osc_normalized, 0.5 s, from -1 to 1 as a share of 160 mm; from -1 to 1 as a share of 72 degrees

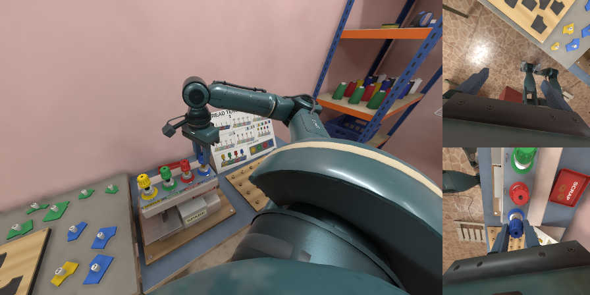R 360 -311 1025, 0 -1 -100, 100 -2 0, 29. L 323 329 1112, 0 0 -100, 0 -100 0, 110. Base. Head -51 37. Camera 84 -68 1341, 50 -62 -60, -78 -63 0

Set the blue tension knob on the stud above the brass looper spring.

[0.003, -0.002, -0.007, -0.002, -0.003, -0.759, 0.99, 0.000, 0.000, 0.000, 0.000, 0.000, 0.000, -1.00, 0.000, 0.000, 0.000, 0.000, 0.000]
